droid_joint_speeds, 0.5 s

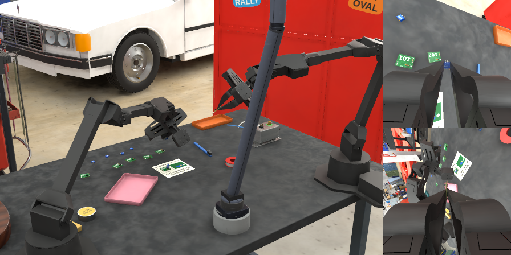R joints 69 -16 116 -29 38 -47, 263 -110 240, 52 52 -67, -51 -45 -74, 1. L joints 54 46 56 -25 47 -103, 496 -28 70, 56 -25 -79, 7 -94 35, 9. Camera -1039 641 783, 83 -42 -38, -45 -89 -1

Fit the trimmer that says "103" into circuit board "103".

[-0.05, 0.62, -0.36, -0.31, -0.13, 0.41, 1.00, -0.24, -0.28, 0.20, 0.92, 0.00, 1.02, 0.94]
